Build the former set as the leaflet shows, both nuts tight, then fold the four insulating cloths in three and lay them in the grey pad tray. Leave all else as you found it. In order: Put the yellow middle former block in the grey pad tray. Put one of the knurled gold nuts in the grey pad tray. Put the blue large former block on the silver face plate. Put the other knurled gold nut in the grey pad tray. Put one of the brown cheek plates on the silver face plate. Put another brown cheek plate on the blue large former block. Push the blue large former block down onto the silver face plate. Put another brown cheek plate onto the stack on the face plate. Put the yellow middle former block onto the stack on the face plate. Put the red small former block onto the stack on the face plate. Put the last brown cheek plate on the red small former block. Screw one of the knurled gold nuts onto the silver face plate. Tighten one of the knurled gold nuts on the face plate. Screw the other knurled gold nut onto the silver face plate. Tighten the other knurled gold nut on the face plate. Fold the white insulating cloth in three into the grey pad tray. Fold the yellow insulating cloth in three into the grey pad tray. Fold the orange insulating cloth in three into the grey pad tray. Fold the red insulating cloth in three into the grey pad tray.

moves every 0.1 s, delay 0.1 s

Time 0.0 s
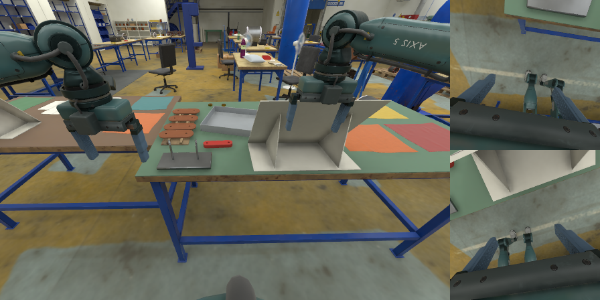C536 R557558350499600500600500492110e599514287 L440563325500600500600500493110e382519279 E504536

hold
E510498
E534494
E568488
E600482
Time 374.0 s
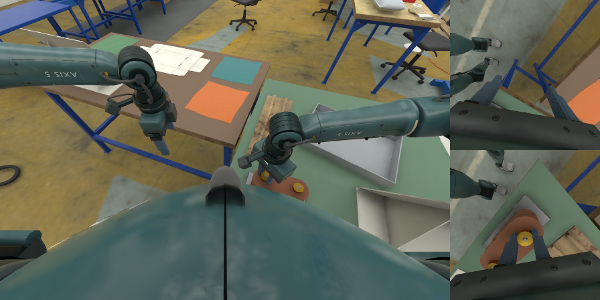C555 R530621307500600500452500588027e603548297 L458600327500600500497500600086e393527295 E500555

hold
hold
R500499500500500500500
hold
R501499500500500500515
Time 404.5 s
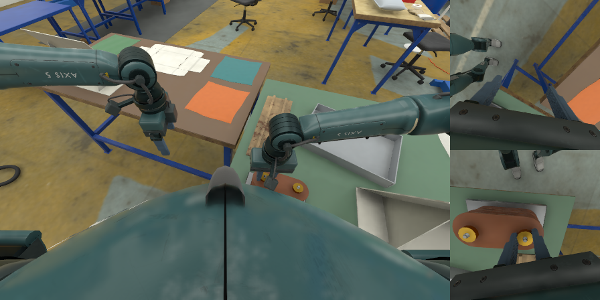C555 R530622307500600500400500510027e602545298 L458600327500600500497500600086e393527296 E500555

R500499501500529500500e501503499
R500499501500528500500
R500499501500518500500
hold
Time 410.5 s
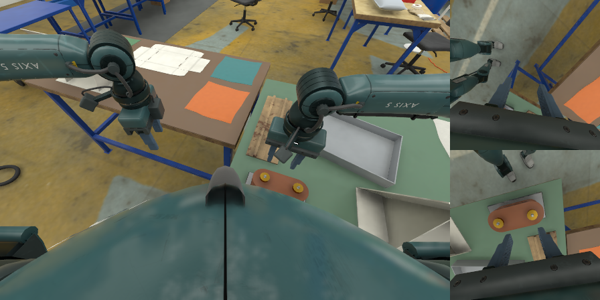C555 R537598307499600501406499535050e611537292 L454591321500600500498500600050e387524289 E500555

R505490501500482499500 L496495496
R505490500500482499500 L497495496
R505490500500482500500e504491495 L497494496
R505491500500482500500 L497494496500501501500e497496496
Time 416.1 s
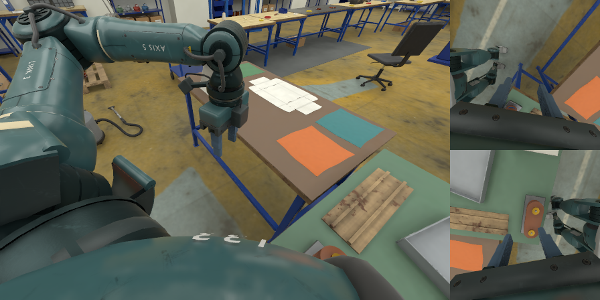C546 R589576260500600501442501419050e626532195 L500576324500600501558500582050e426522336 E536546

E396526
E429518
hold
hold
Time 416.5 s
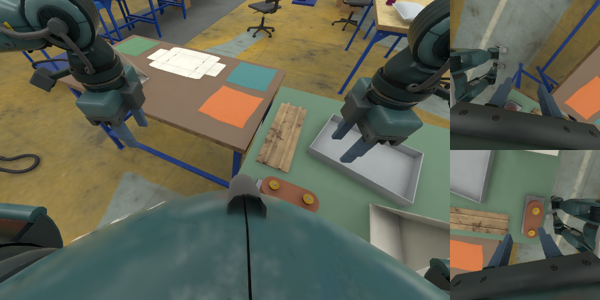C554 R559573305500600501494501400050e625529270 L449573311499600500505500600050e380519282 E503554

hold
hold
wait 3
B500501501
B501503503
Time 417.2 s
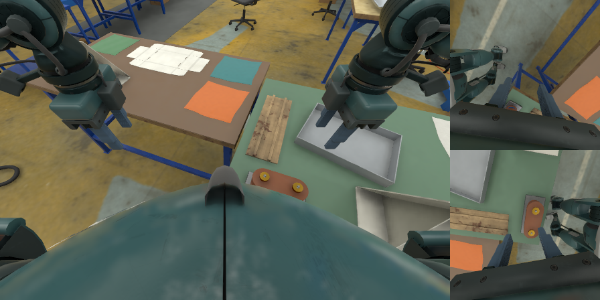C555 R554573309500600501500501400050e623529277 L444573308499600500499500600050e377519275 E500555

L500500500 B502507505
B503511508
B504514511
B505517514
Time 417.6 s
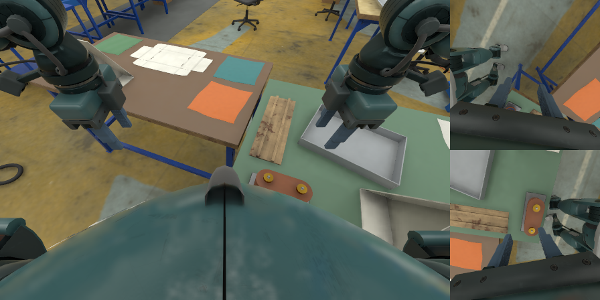C555 R554573309500600501500501400050e622529277 L444573308499600500499500600050e377519275 E500555

B506521517
B506524519
B507526521
B508529524
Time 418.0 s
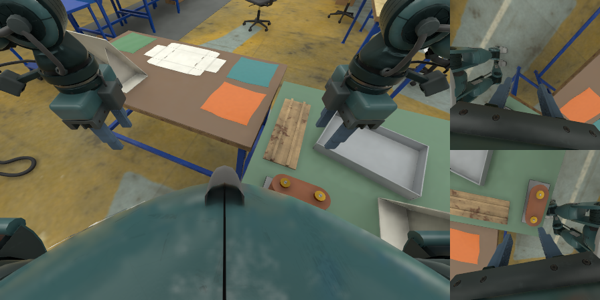C555 R554573309500600501500501400050e620529278 L444573308499600500499500600050e375519275 E500555

B508531525
B509533527
B509535528
B510537529
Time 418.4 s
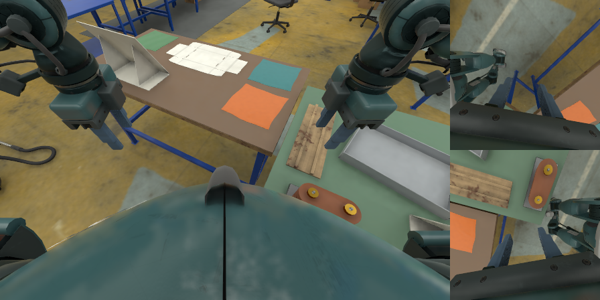C555 R554573309500600501500501400050e622529277 L444573308499600500499500600050e377519275 E500555

B510537529
B510538531
B510538531
B510539531
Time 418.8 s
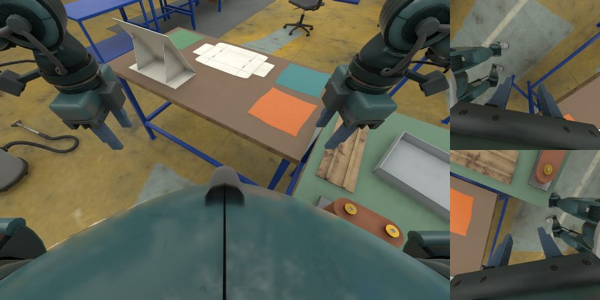C555 R554573309500600501500501400050e622529277 L444573308499600500499500600050e377519275 E500555

B510538531
B510538530
B509536529
B509535528
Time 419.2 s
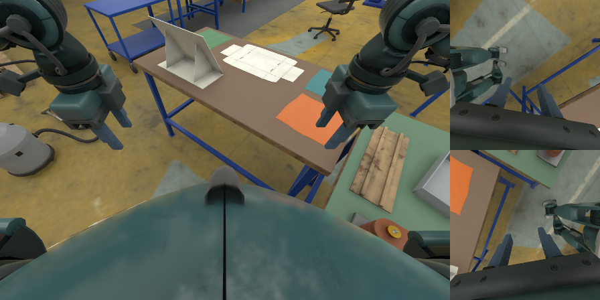C555 R554573309500600501500501400050e623529277 L444573308499600500499500600050e377519275 E500555

B509533527
B509531525
B508529523
B507526521
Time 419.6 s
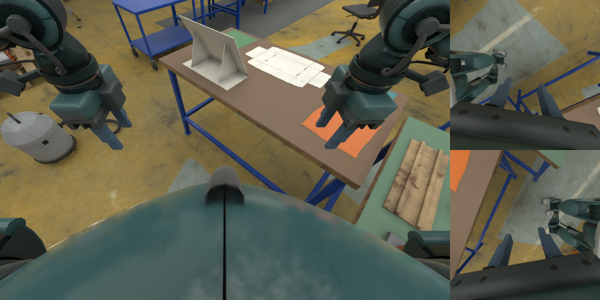C555 R554573309500600501500501400050e623529277 L444573308500600500499500600050e378519275 E500555

B506523519
B505520516
B505517514
B504514512
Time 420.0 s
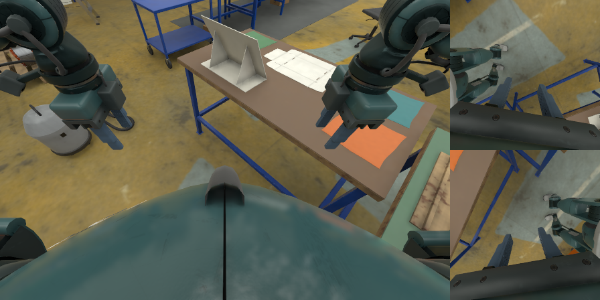C555 R554573309500600501500501400050e623529277 L444573308500600500499500600050e378519275 E500555

B503511508
B502507505
hold
B502502502
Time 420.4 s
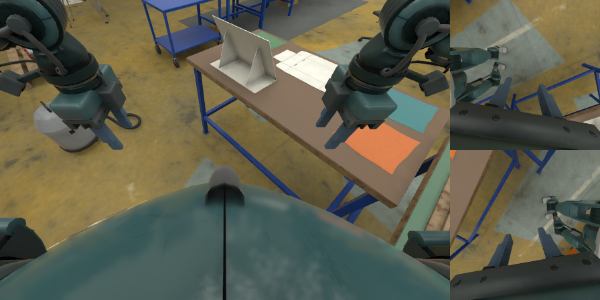C555 R554573309500600501500501400050e622529277 L444573308500600500499500600050e377519275 E500555

B507504503
B515507506
B523511509
R499501502499500500500 B529514512
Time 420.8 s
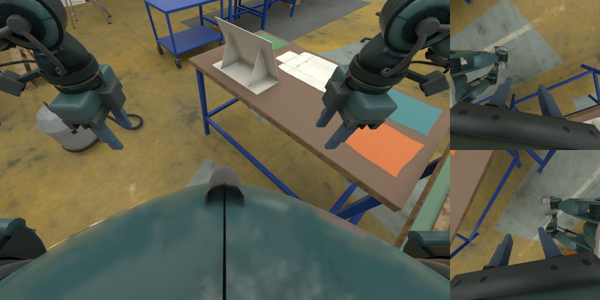C555 R554573309500600501500501400050e622529279 L444573309499600500499500600050e377519277 E500555

B535517515
B540520517
B545523519
B550525520
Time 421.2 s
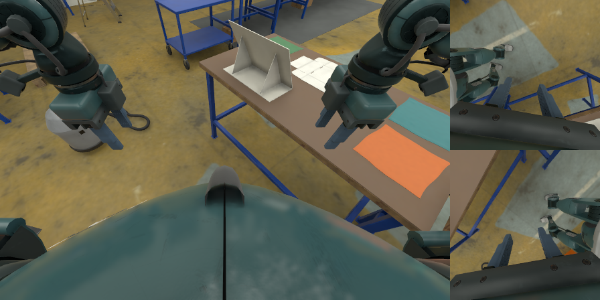C555 R554573309499600500500500400050e622529278 L444573308499600500499500600050e377519276 E500555

B554527522
B557529524
B559530525
B561531526
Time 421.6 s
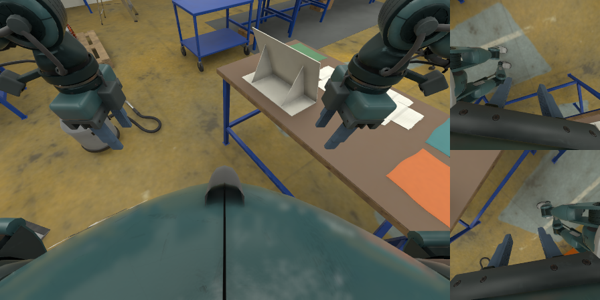C555 R554573309500600500500500400050e622529277 L444573308499600500499500600050e377519275 E500555

B562532526
B562532526
B562531526
B560530525
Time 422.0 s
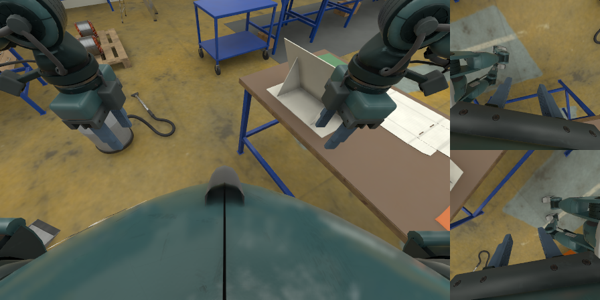C555 R554573309500600500500500400050e622529277 L444573308499600500499500600050e377519275 E500555

B558529524
B555528523
B552526522
B547523519
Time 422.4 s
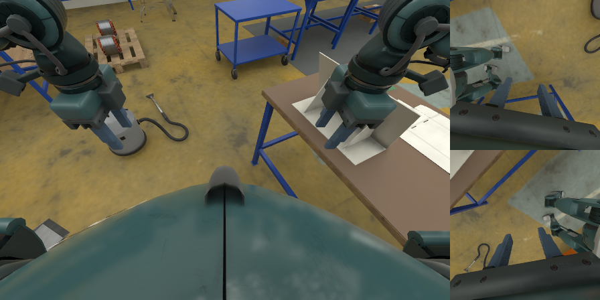C555 R554573309500600500500500400050e620529281 L444573308499600500499500600050e375519277 E500555

B542521517
B537519515
B531515513
B525512511
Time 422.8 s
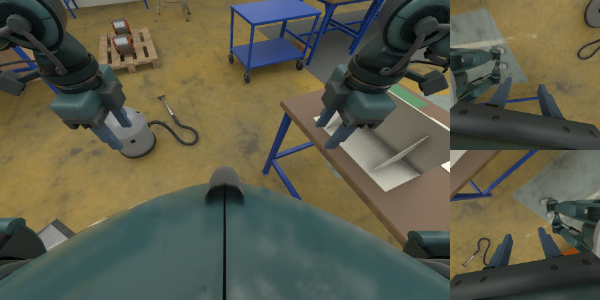C555 R554573309500600500500500400050e622529277 L444573308499600500499500600050e378519275 E500555

B518509508
B511505504
hold
B504501500
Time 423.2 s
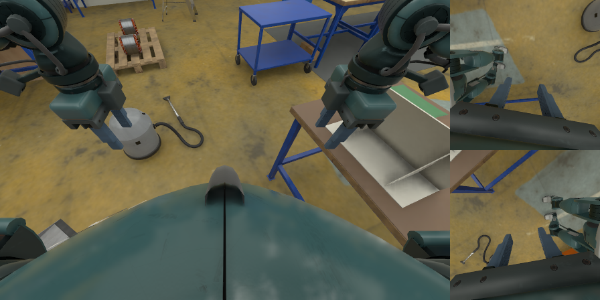C555 R554573309500600500500500400050e623529277 L444573308500600500499500600050e378519275 E500555

B509502498
B516503496
B523504494
B530505492
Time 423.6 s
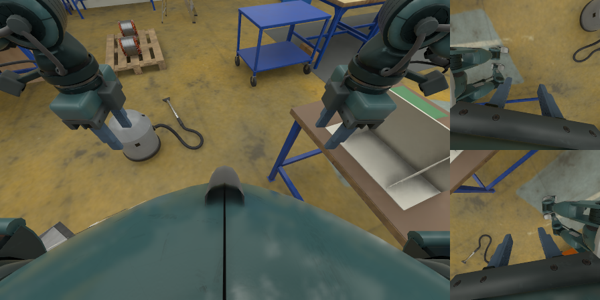C555 R554573309500600500500500400050e622529278 L444573308499600500499500600050e377519276 E500555

B536506490
B541507489
B546509489
B552510487
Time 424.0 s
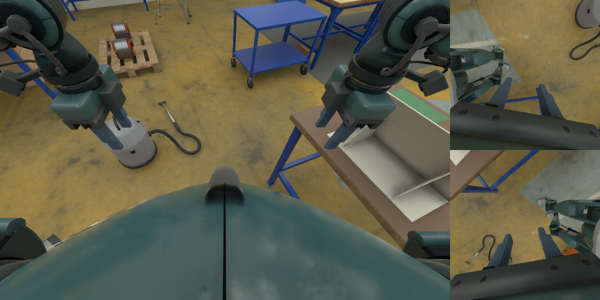C555 R554573309500600500500500400050e622529277 L444573308499600500499500600050e377519275 E500555

B556510485
B560510484
B562510484
B565511483
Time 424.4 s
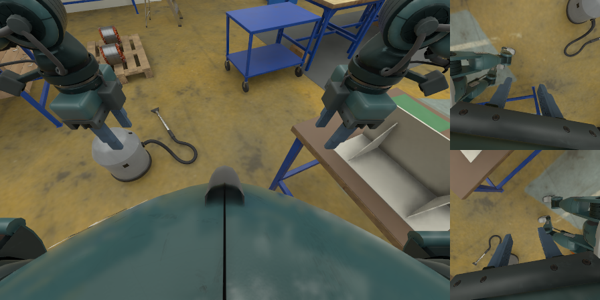C555 R554573309500600500500500400050e622529277 L444573308499600500499500600050e377519275 E500555

B567511483
R500500500 B569511482
B569512482
B569512482
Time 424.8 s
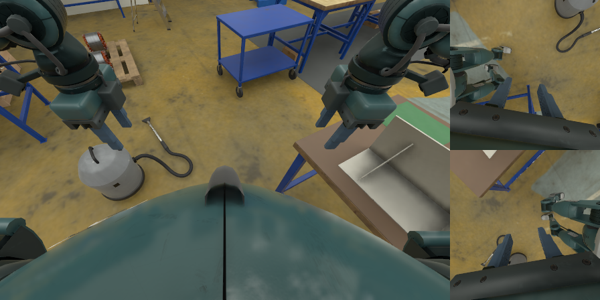C555 R554573309500600500500500400050e623529277 L444573308499600500499500600050e378519275 E500555

B569512482
B569511482
B567511483
B565511483
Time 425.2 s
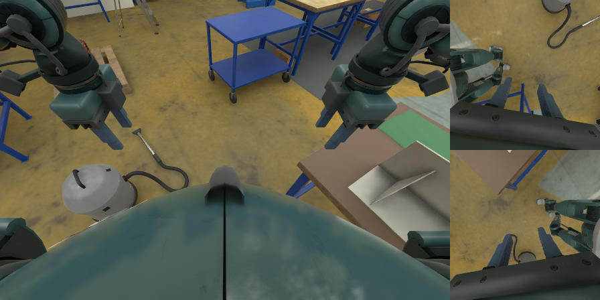C555 R554573308500600500500500400050e623529277 L444573308499600500499500600050e378519275 E500555

B561511484
B558510485
B554509486
B550508487
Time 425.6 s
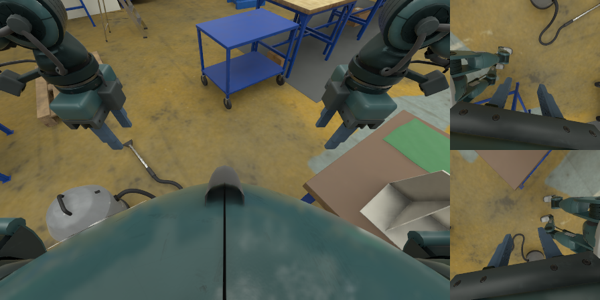C555 R554573309500600500500500400050e622529279 L444573308499600500499500600050e377519279 E500555

B545508488
B540507489
B534506491
B528505493
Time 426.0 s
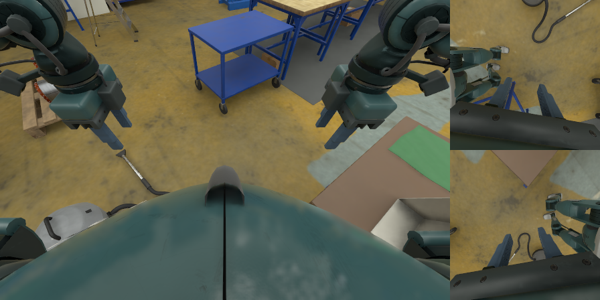C555 R554573308500600500500500400050e623529277 L444573308499600500499500600050e378519275 E500555

B521504495
B514503496
B507501498
B503500499
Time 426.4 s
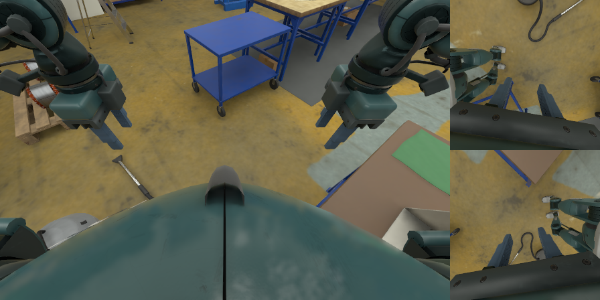C555 R554573308500600500500500400050e622529277 L444573308499600500499500600050e377519275 E500555

B506501498
B513502495
B521502492
B528502490
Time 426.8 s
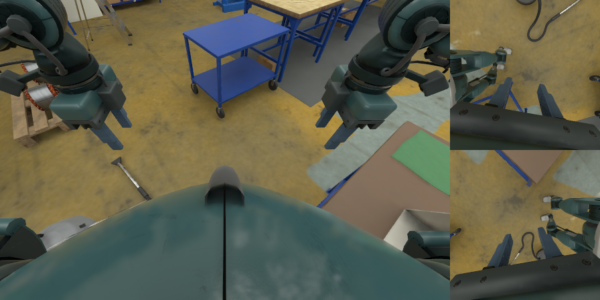C555 R554573309500600500500500400050e622529278 L444573309499600501499499600050e377519276 E500555

B534503487
B540504485
B546504483
B552504481
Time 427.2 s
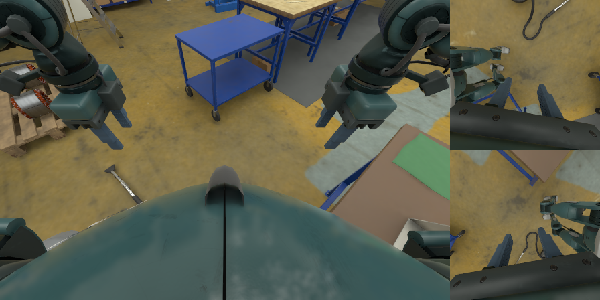C555 R554573309500600500500500400050e622529277 L444573308499600500499500600050e377519276 E500555

B555505479
B559505478
B563505477
B567505475
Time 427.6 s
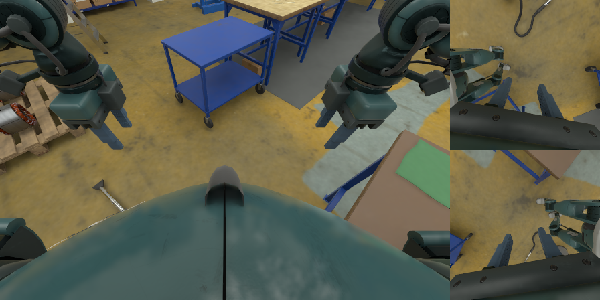C555 R554573309500600500500500400050e622529277 L444573308499600500499500600050e377519275 E500555

B568505474
B569505474
B571506474
B570506474
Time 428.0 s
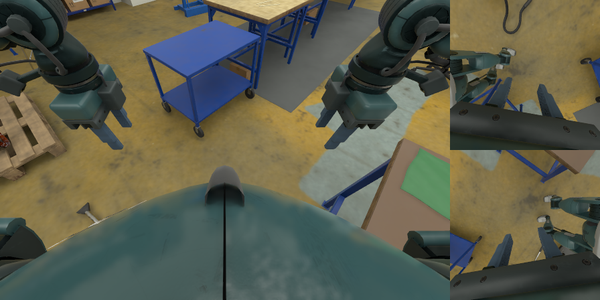C555 R554573309500600500500500400050e623529280 L444573308499600500499500600050e378519281 E500555

B569505474
B568505474
B566505476
B563505477
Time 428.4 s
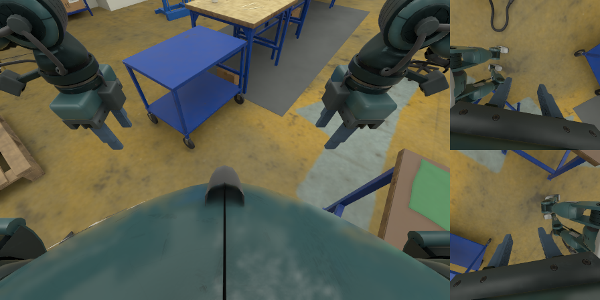C555 R554573309500600500500500400050e622529277 L444573308499600500499500600050e377519275 E500555

B559505478
B554505479
B550504481
B545504483
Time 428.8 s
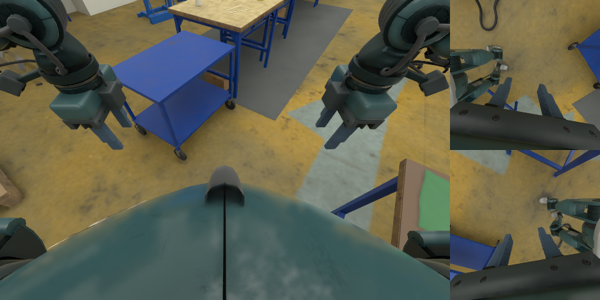C555 R554573309500600500500500400050e622529277 L444573308499600500499500600050e377519275 E500555

B540504485
B533503488
B526502491
B519502493
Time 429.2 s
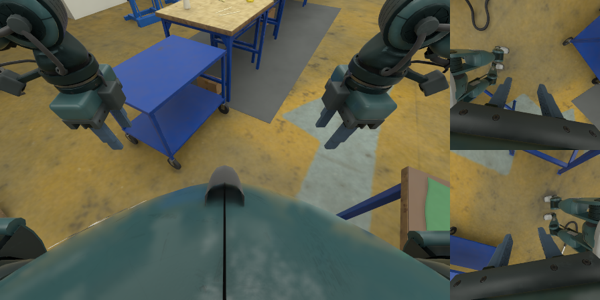C555 R554573308500600500500500400050e623529277 L444573308499600500499500600050e378519275 E500555

B512501495
hold
B503500498
B508500495
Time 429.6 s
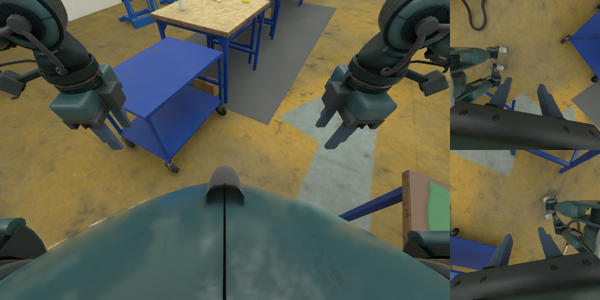C555 R554573308500600500500500400050e623529277 L444573308499600500499500600050e378519275 E500555

B516500491
B524500488
B531500484
B536499480
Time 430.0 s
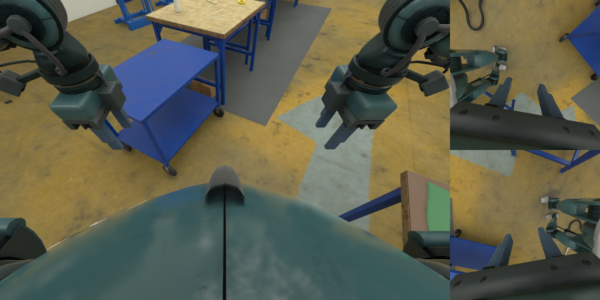C555 R554573309500600500500500400050e622529277 L444573308499600500499500600050e377519275 E500555

B542499477
B547499474
B553499471
B557498469
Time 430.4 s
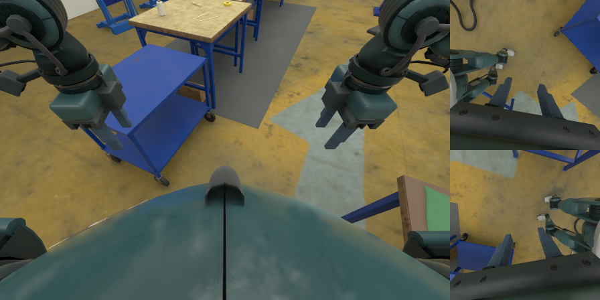C555 R554573309500600500500500400050e622529277 L444573308499600500499500600050e377519276 E500555

B560498467
B564497465
B566497464
B568497462
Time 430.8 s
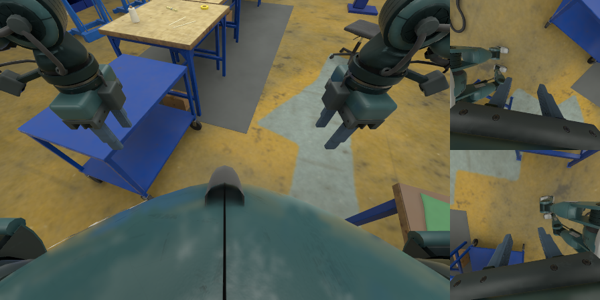C555 R554573309500600500500500400050e623529277 L444573308499600500499500600050e378519275 E500555

B569498461
B571498461
B571497461
B571497461
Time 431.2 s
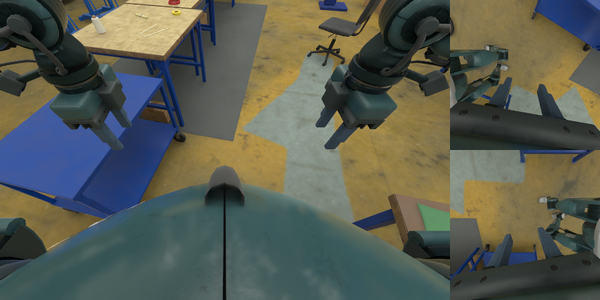C555 R554573309500600500500500400050e623529277 L444573308499600500499500600050e378519275 E500555

B569497462
B568497463
B565498464
B561498466
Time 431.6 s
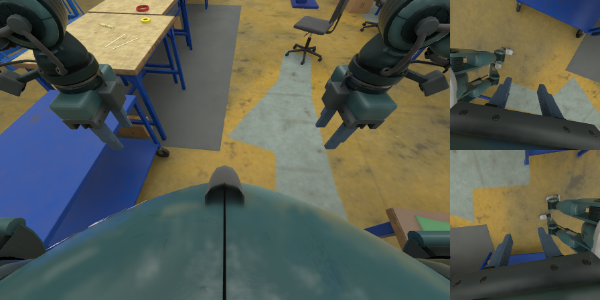C555 R554573309500600500500500400050e623529277 L444573308499600500499500600050e378519275 E500555

B557498469
B553498471
B548499473
B542499476
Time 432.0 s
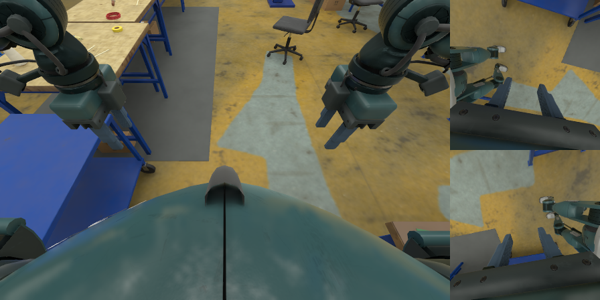C555 R554573309500600500500500400050e622529277 L444573308499600500499500600050e377519275 E500555

B537499480
B531499484
B524500487
B517500490
